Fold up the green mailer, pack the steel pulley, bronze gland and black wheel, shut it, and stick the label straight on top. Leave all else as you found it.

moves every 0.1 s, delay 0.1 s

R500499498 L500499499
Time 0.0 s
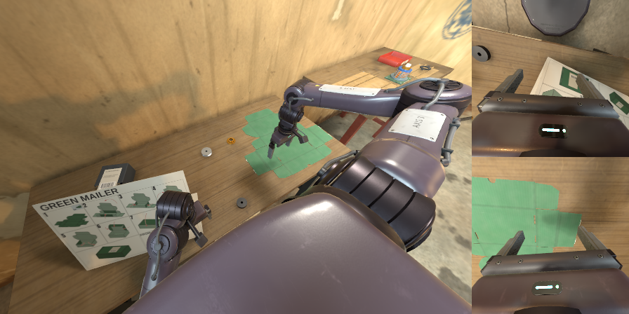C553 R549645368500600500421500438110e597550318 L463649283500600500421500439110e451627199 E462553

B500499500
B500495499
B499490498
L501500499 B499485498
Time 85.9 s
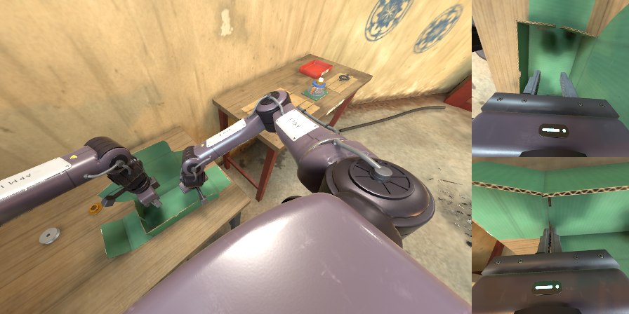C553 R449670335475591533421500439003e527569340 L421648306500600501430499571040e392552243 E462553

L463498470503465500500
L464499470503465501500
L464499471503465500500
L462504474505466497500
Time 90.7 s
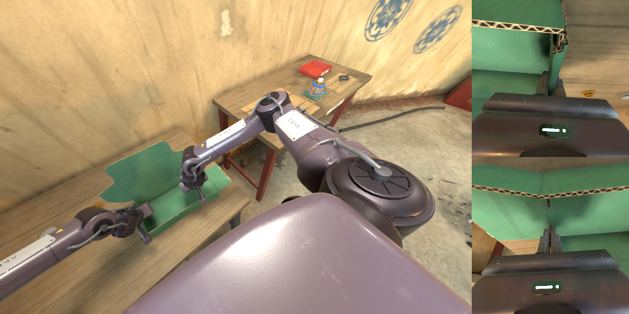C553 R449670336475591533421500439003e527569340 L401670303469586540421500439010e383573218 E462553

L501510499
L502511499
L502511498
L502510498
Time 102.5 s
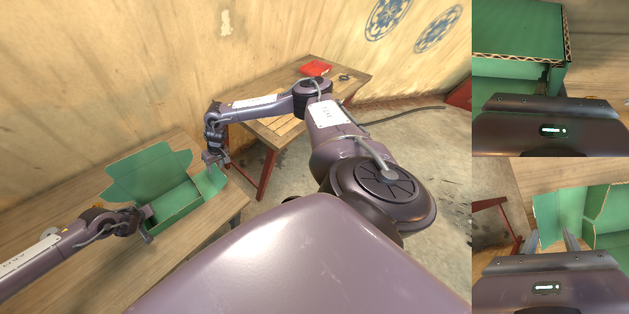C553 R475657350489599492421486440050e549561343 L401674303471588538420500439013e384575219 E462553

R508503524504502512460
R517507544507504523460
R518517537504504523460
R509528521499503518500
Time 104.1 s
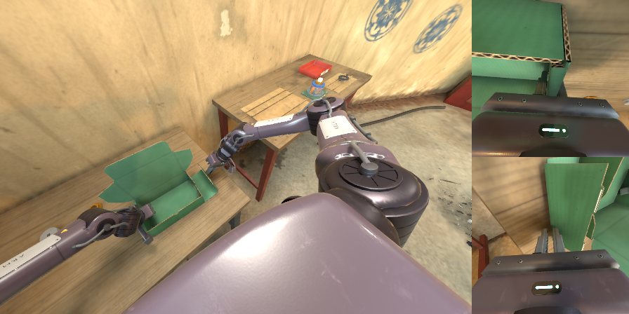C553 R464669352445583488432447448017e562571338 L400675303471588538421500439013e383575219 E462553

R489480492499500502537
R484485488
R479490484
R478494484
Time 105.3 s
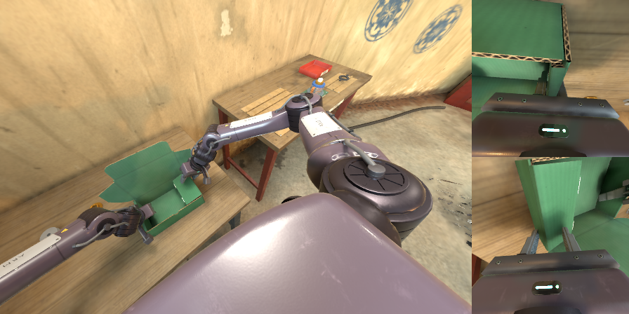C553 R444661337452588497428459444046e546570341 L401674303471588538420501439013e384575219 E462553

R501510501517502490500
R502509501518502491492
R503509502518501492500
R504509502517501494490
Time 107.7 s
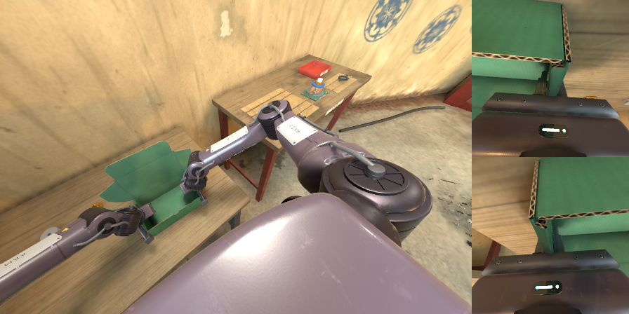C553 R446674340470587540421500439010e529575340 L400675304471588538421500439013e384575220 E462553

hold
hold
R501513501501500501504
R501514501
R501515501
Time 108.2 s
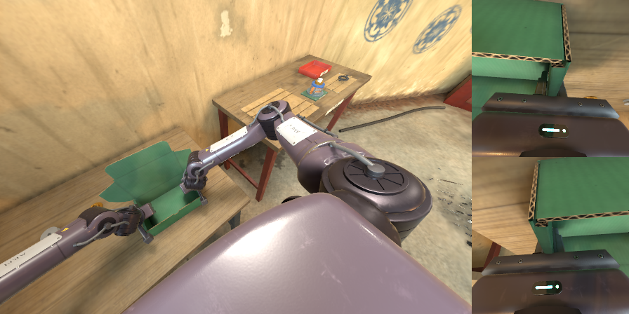C553 R446674340470587539421501439010e528576340 L400674304471588538421500439013e384575221 E462553

R501516501
hold
hold
hold
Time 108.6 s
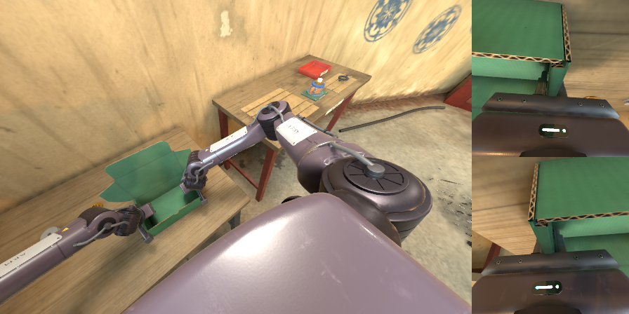C553 R446675340471588538421500439014e528576340 L400675304471588538421501439013e384575221 E462553

R501513502502500502521 L500509499502500502522
R501506502 L500503501
R501495502e502495502 L500495502e499496501
R501479502e504489504 L500480502502500501500e497489498
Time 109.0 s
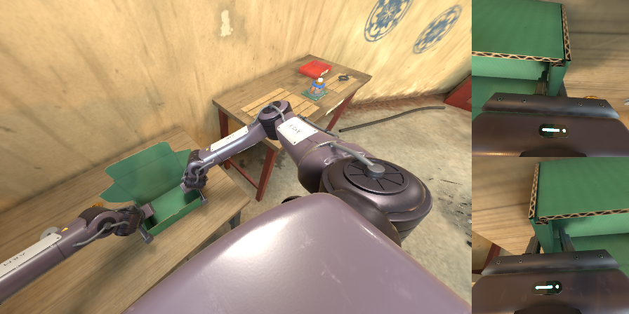C553 R447674339471588537421500439035e530575339 L401674303471588538420500439013e384575220 E462553

R502465499501498501500e508484506 L502466500500502500500e494484494
R507461494496492497500e511480506 L505462492496508498500e493481491
R512465491492486493500e511478506 L506465486491513495500e494480491
R513471490490483490500 L506470485488516493500e494479494
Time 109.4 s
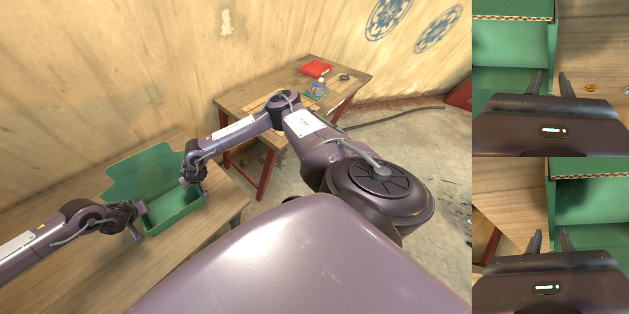C553 R450660337471590532427500432035e534569341 L402661301476590537416500446035e382569216 E462553

R513478491490484490500 L505478486488516492500e496482497
R508487495493490494500 L503488491492510495500
R503496498 L501496496497504498500
hold
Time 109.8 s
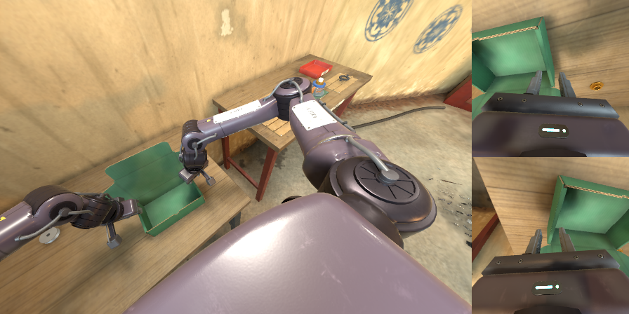C553 R454652334476596516441499420035e538561343 L404652296490596527407501463035e380561214 E462553

hold
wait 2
L502500499
R501500499
L502500499
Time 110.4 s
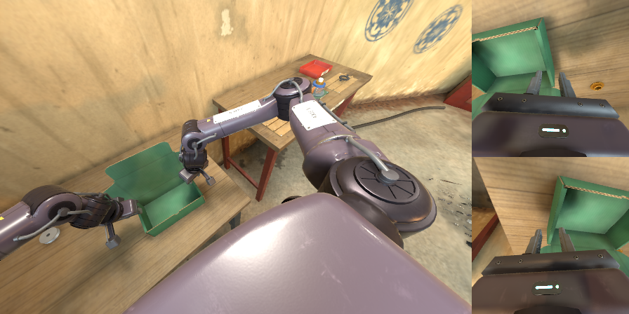C553 R454652334476596516440499420035e538561343 L404652296491596527407501463035e380561213 E462553

hold
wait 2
E507499
E529498
E561495
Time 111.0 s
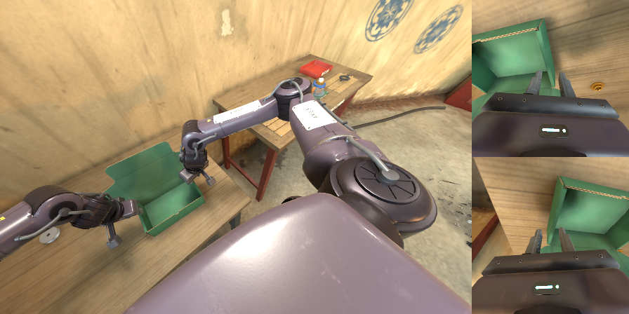C553 R454652335476596516440499420035e538561342 L405653296491596527407501464035e380561214 E463553

E594492
E620490
E634489
E635489
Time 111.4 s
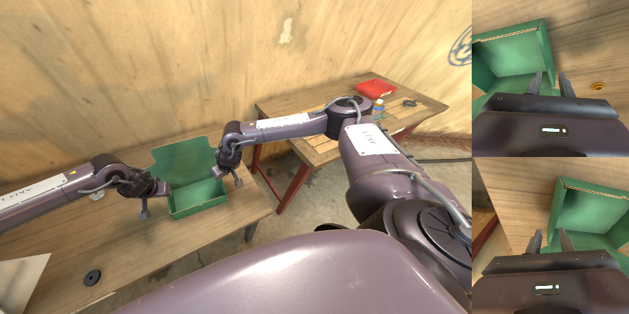C551 R492653343483596523416499445035e574562322 L433653324500596529400501497035e382562256 E483551

E622490
E596492
E560495
hold
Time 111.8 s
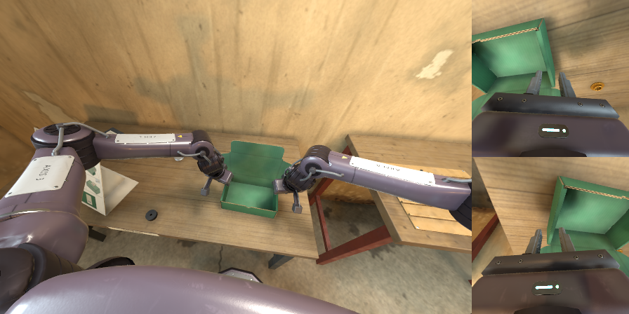C549 R552654330498596529400499497035e611563270 L491654345515596524413501550035e412563313 E514548

hold
hold
hold
hold
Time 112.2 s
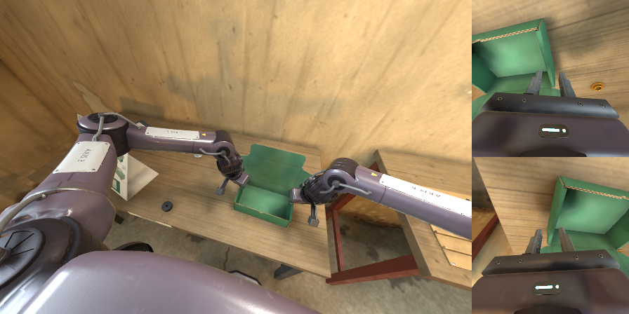C548 R562654324501596529400499507035e614563258 L503654345518596523419501558035e421563321 E520548

hold
L476499509499511503540
L452499518499521505540
L442499521499525505540
L442499520498526506540e474489486
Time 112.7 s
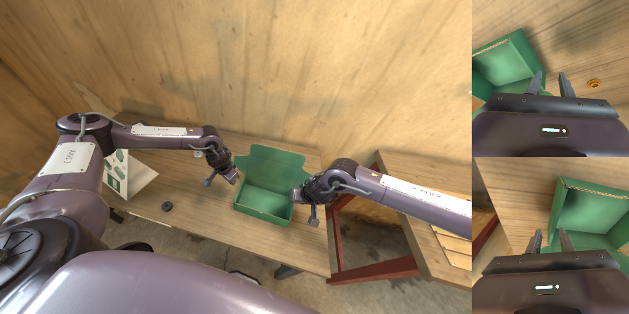C548 R562654324501596529400499507035e614563258 L490654350517597518433498574037e413561318 E520548

L444498521498525506540e480488488
L446498521499525506532e486490491
L445499520499526507500
L444499520499526507500
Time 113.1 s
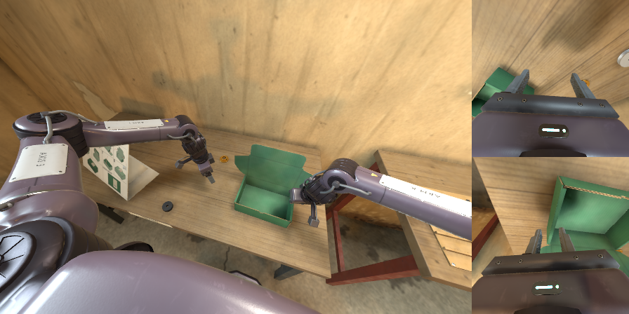C548 R562654324501596529400499507035e615563258 L465654360514599509466496594091e403557311 E520548

L444498521499525506500
L443498521499525506500
L444498521499526506500
L446500520498525507500e511495509
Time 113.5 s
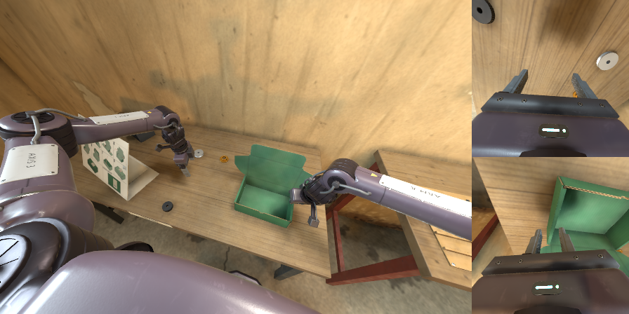C548 R562654324501596529400499507035e615563258 L440654370507600503504497600091e400555309 E520548

L455512517499521506500e515500512
L466522513500516504500e515508512
L481518506500509503500e513507509
hold
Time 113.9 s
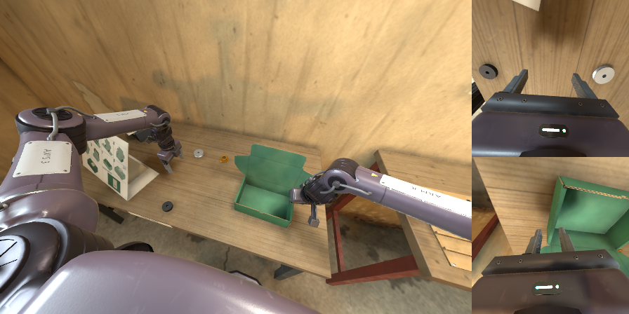C548 R562654324501596529400499507035e615563258 L421660376501600499532500595091e404554312 E520548

hold
hold
hold
hold
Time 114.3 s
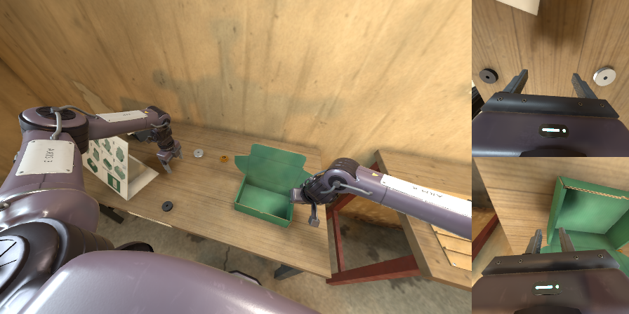C548 R562654324501596529400499507035e615563258 L421660377500600500533500594091e405555313 E520548

hold
L501498498
hold
hold
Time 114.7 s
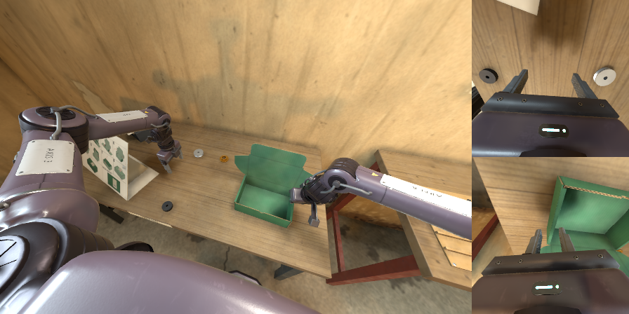C548 R562654324501596529400499507035e615563258 L421660377500600500533500594091e405554313 E520548

hold
B500501499
B501507492
B504519478
B507531463
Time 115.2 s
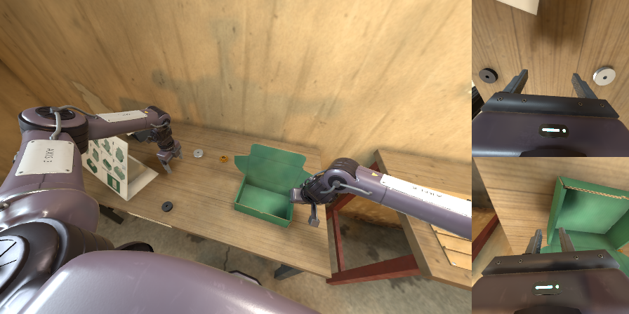C548 R562654324501596529400499507035e614563258 L421660377500600500533500594091e404554313 E520548

B509541452
B511547446
B511548444
B511545447
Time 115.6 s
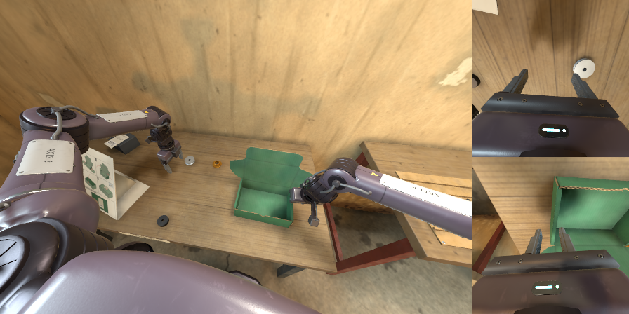C548 R562654325501596529400499507035e614563258 L421660377500600500533500594091e405555313 E520548

B509539454
B506529465
B503517479
hold
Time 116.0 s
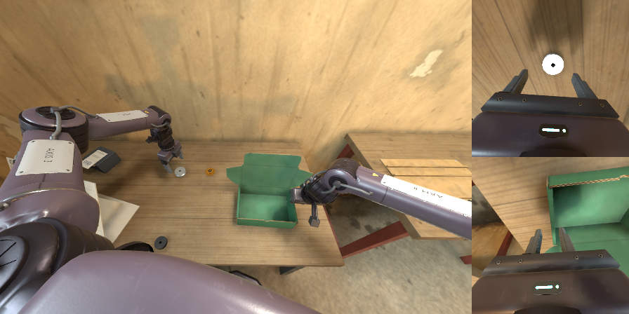C549 R563654324501596528400499507035e616563257 L422660376500600500533500594091e406554312 E520548

R502499497
hold
hold
hold
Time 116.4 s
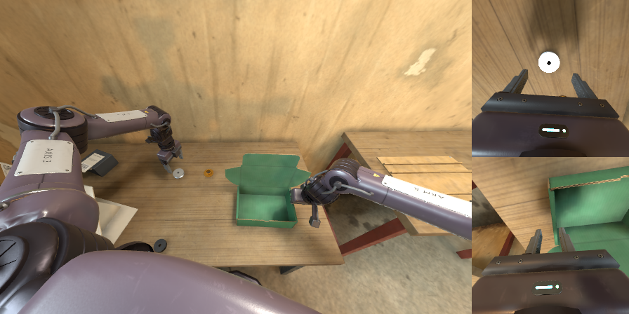C548 R563654324501596529400499507035e615563258 L421660377499600500533500594091e404554313 E520548

hold
hold
hold
hold
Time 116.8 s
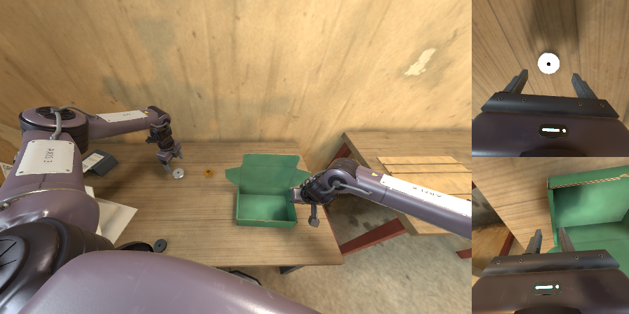C548 R562654324501596529400499507035e615563258 L421660377500600500533500594091e405554312 E520548

hold
hold
hold
hold
hold
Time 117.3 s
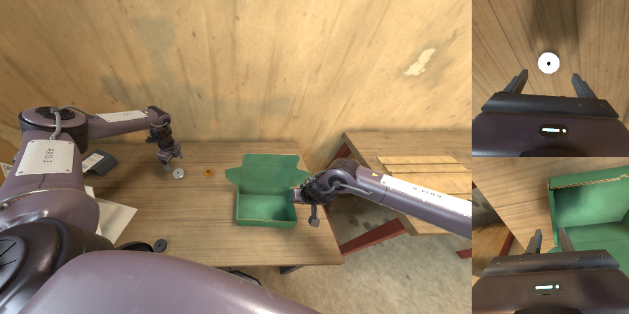C548 R562654324501596529400499507035e615563258 L421660377500600500533500594091e405554313 E520548

hold
L499516498500500500506
L497533497
L498534497
L500527499
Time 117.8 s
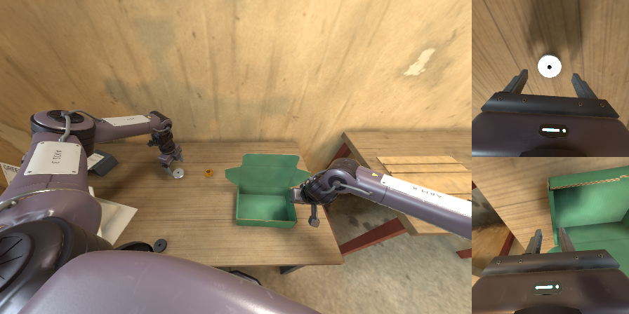C548 R562654324501596529400499507035e615563258 L420668376500600499533501594091e407558314 E520548

L501520499
L501513498
L501506498
L500501499501500500500
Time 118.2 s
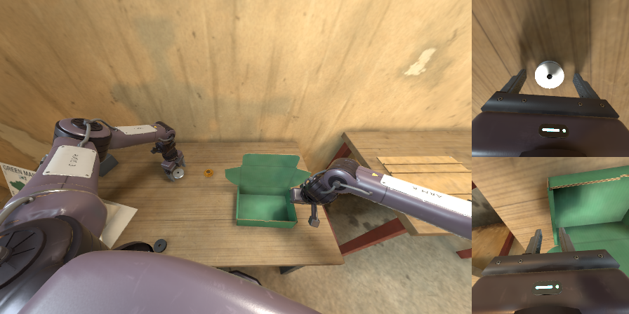C548 R562654324501596529400499507035e615563258 L420678376500600499533501594097e410564315 E520548

hold
L500498498500500500460
L501498498500500500460
L501498499500500500460
hold
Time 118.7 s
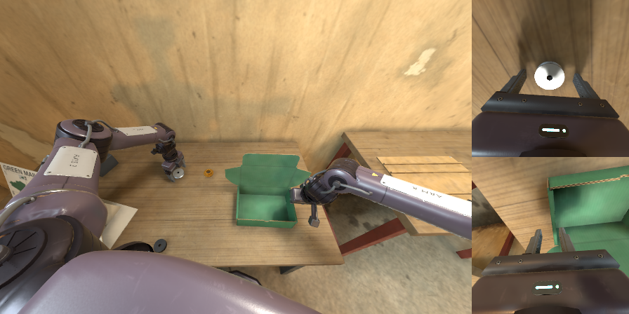C548 R562654324501596529400499507035e615563258 L420678376500600500533500594097e410564315 E520548

L500499498500500500460
L500499498500500500460
L500499498501500500460
L501499499501500500490
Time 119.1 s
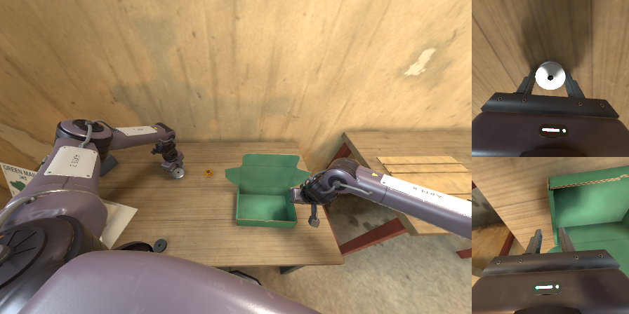C548 R562654324501596529400499507035e615563258 L420678376500600500533500594058e410564315 E520548

L501497499500500500490
L501487499500500500490
L500475499
L500464498
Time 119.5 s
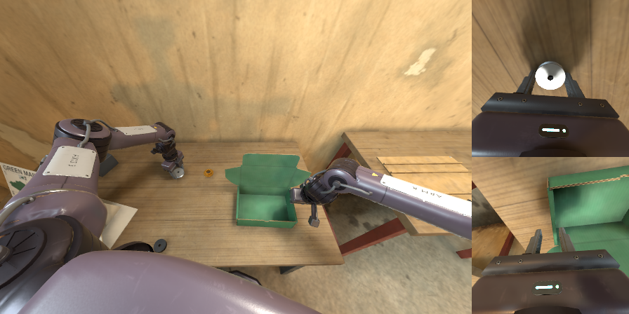C548 R562654324501596529400499507035e615563257 L420676376500600500533500594058e409563315 E520548

L500457498
L501454498e492479495
L501456498e494480496
L501472499
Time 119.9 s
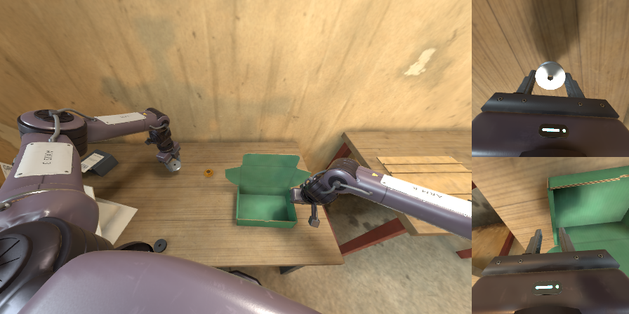C548 R563654324501596529400499507035e615563258 L420659376500600501533499594058e403554312 E520548

L500490499
hold
hold
R517491493499485499496 L518497480500498500500
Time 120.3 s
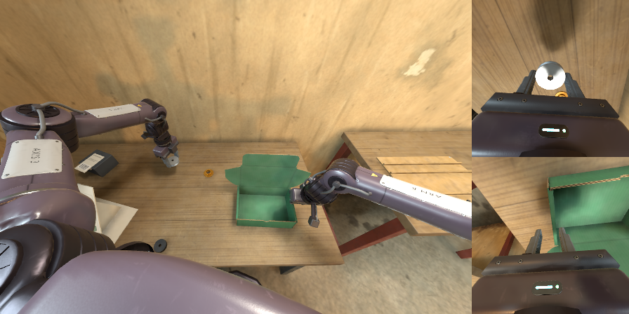C548 R562654324501596529400499507035e615563258 L420653376500600500533500594058e402552310 E520548

R534483488497469499500 L535496460500495500500
R541479485496464499500 L542494452501494500500
R540480484496465498500 L541495453500494500500
R539481486497464498500 L540497455499494500500
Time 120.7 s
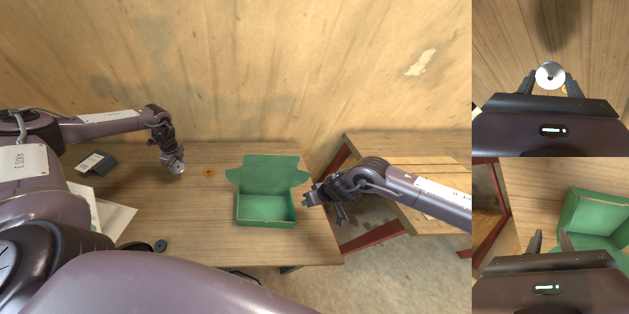C548 R574649320493597524404500471031e622558247 L432652363500600501528499596058e396552305 E520548

R536482488497466499500 L539498456499494500500
R523489493498479499500 L539498455499494500500
Re500498501 L540497455500494499500e509497508
R500499498 L541497456500494500500e515495513
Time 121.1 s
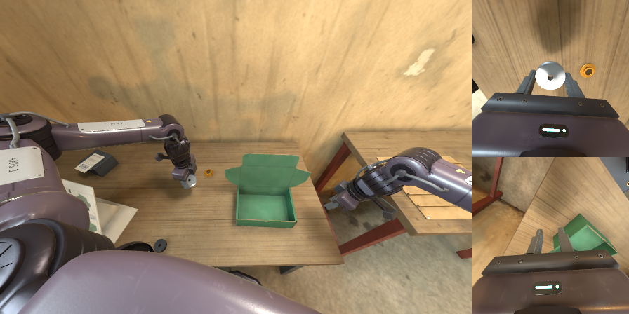C548 R588642316486598515427500432031e625553240 L450651344499600500518500598058e394553305 E520548

Re498497505 L542497460500495500500e512498511
L548498470499496500500e532503526
L555499482499497500500e548500533
L559502491500498500500e557501533
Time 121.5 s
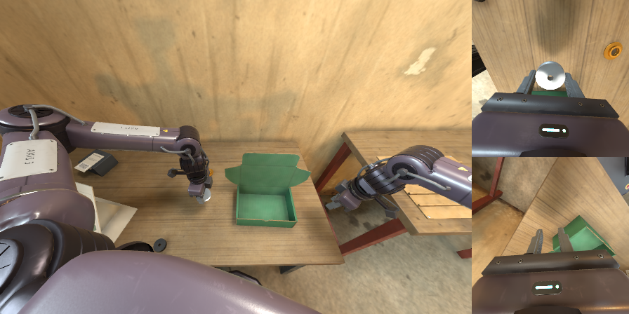C548 R588641316486598515427500432031e625551240 L469650328500600500511500599058e403552312 E520548

L559502496500498500500e557505527
L559501496e558505521
L558501495500499499500e558506515
L558500496501499499500e559506510
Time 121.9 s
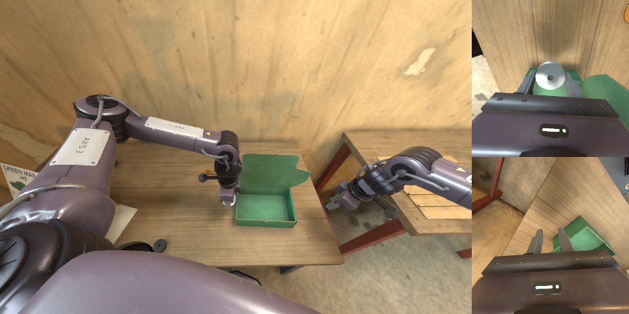C548 R588641316486598515427500432031e624551240 L495652325499600500508501600058e428553324 E520548

R499499499 L558500497e560506505
L558501497500499500500e557508499
L558501497500498499500e559507495
L558503497e560497489
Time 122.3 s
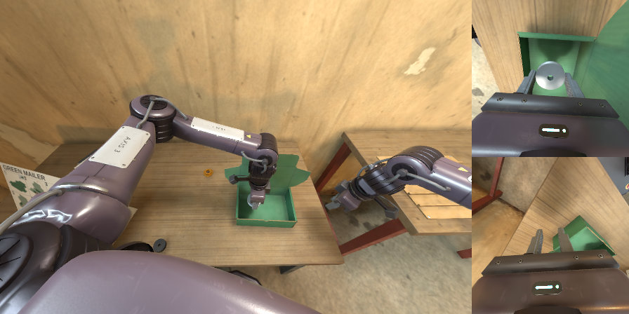C548 R588641316486598515427500432031e624551240 L521652324499600500507500600058e453556327 E520548

L554506497500499499500e560498485
L541519498
L526535498
L511540499
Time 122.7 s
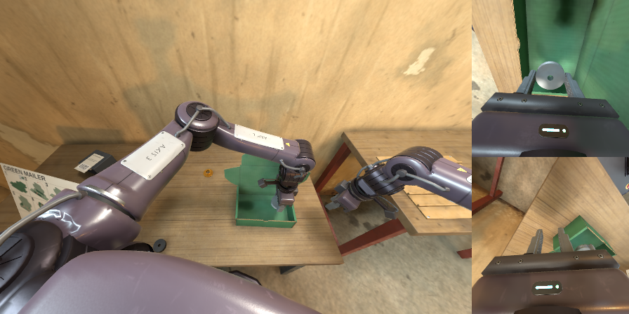C548 R588641316486598515427500432031e624551240 L544658323500600499505501600058e477558321 E520548

L501538500
L496531500501500500500
L497523499501500500514
L498513499
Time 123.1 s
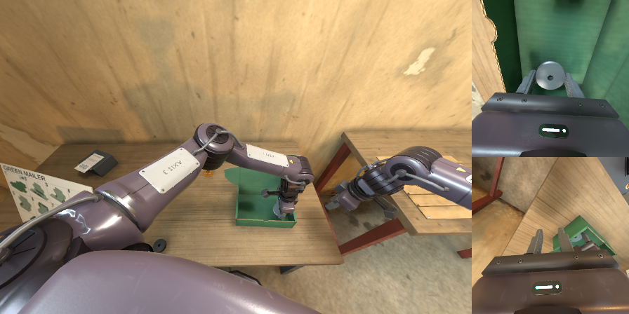C548 R588641316486598515427500432031e624551240 L548674323500600500505500600058e483568316 E520548

hold
hold
hold
hold
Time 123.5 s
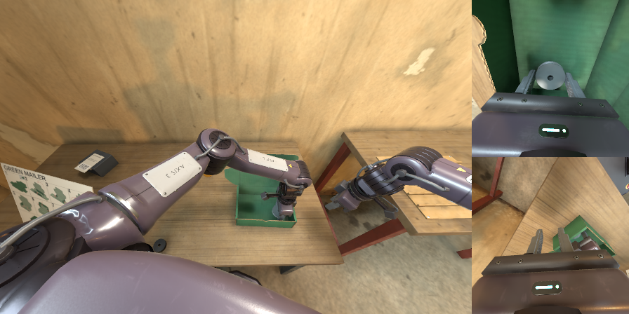C548 R588641316486598515427500432031e624551240 L548678323500600500504500600067e484571315 E520548

hold
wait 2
L498499500
R498498499 L497499500
L497498500
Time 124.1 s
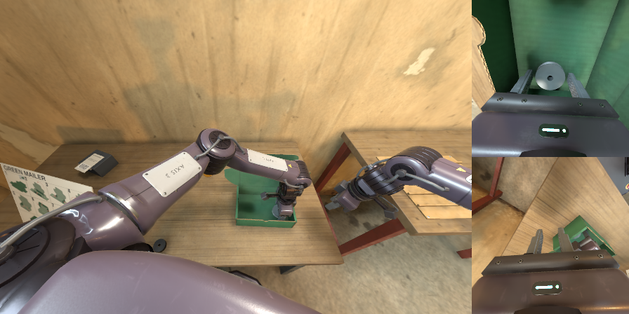C548 R588641316486598515427500432031e624551240 L548678323500600500505500600072e484571315 E520548

hold
L498499500
hold
L498497499
L499476499
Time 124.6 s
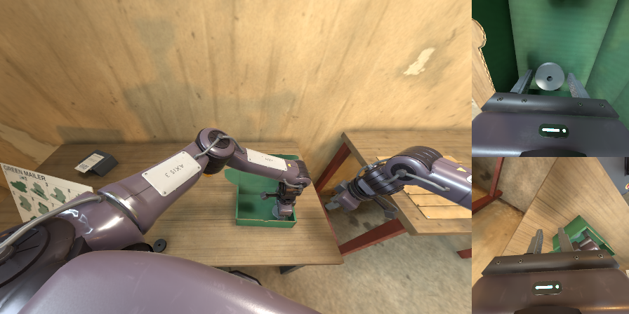C548 R588641316486598515427500432031e624551240 L547677323500600500505500600072e483570316 E520548

L498452500500500500519
L487445500
L474451500
L457469501
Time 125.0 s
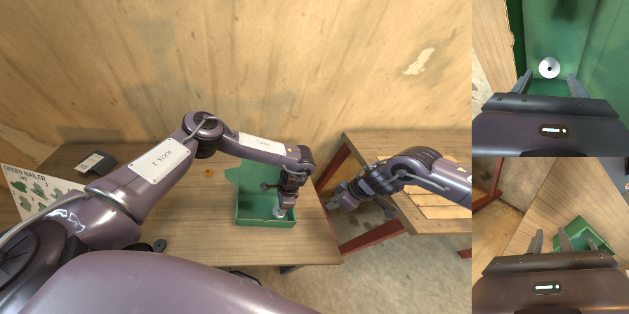C548 R587641316486598515427500432031e624551240 L544658324500600500505500600072e477561320 E520548

L443486502500501500500e450487516
L438495502
L438497501499502500500
L438497501
